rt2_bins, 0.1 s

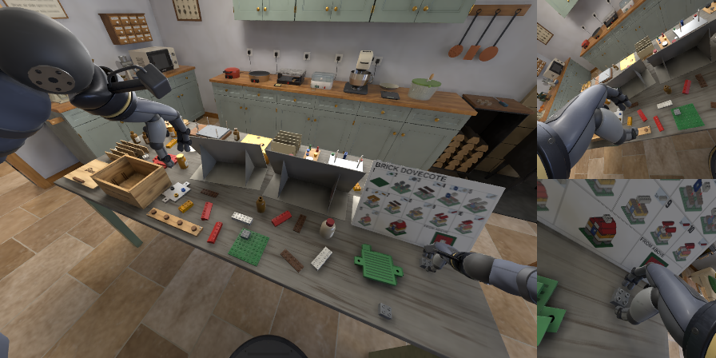R 411 -599 27, 0 0 -100, 87 -50 0, 42, tips 15 18 124, 23 75 125, 6 75 125, -10 40 66, -21 39 60. L 460 202 482, 0 0 -100, -99 15 0, 43, tips 15 -18 125, 24 -76 125, 6 -76 126, -10 -40 67, -21 -39 59. Base. Head 0 43. Camera 133 0 710, 73 0 -68, 0 -100 0

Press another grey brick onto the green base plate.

0 128 128 128 128 128 128 142 128 128 128 128 128 128 128 128 128 128 128 128 128 128 128 128 128 128 128 128 128 140 128 128 128 128 128 128 128 128 128 128 128 128 128 128 128 128 128 128 128 128
